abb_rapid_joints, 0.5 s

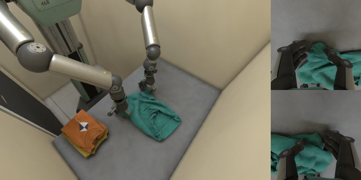R joints 72 5 -118 55 -54 0 -44, 568 -58 28, 2 2 -100, -99 -15 -2, 50, tips 0 -35 145, 23 33 147, 0 33 146, -23 33 147. L joints 66 24 -101 63 -59 -10 -52, 572 182 34, 3 -3 -100, 100 0 3, 50, tips 0 34 145, 23 -33 147, 0 -33 146, -23 -33 147. Torso joints 905. Base. Camera 877 -256 785, -40 41 -82, 74 68 -2
T_ROB_R: MoveAbsJ [71.8,4.9,-117.6,55.2,-54.1,0.1,-43.6], vmax, fine, tool0;
T_ROB_R: g_MoveTo 49.9;
T_ROB_R: Set_thumb [0.0,-34.6,145.0];
T_ROB_R: Set_index [23.0,32.8,146.7];
T_ROB_R: Set_middle [0.0,33.0,146.5];
T_ROB_R: Set_ring [-23.0,33.0,146.6];
T_ROB_L: MoveAbsJ [66.4,24.2,-101.3,63.2,-59.0,-9.5,-52.0], vmax, fine, tool0;
T_ROB_L: g_MoveTo 49.9;
T_ROB_L: Set_thumb [0.0,34.4,144.9];
T_ROB_L: Set_index [23.0,-32.8,146.9];
T_ROB_L: Set_middle [0.0,-33.2,146.4];
T_ROB_L: Set_ring [-23.0,-33.3,147.0];
Set_torso [905.2];
Set_base [0.0,0.0,0.0];

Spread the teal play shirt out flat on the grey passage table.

T_ROB_R: MoveAbsJ [71.1,4.1,-117.9,53.5,-53.8,0.6,-44.2], vmax, fine, tool0;
T_ROB_R: g_MoveTo 50.7;
T_ROB_R: Set_thumb [0.0,-35.2,144.8];
T_ROB_R: Set_index [23.0,33.1,146.1];
T_ROB_R: Set_middle [0.0,32.5,146.4];
T_ROB_R: Set_ring [-23.0,32.4,146.6];
T_ROB_L: MoveAbsJ [65.9,23.4,-101.5,61.4,-58.7,-8.7,-52.8], vmax, fine, tool0;
T_ROB_L: g_MoveTo 50.8;
T_ROB_L: Set_thumb [0.0,34.5,144.8];
T_ROB_L: Set_index [23.0,-33.1,146.9];
T_ROB_L: Set_middle [0.0,-34.2,146.1];
Set_base [-0.1,0.0,0.0];
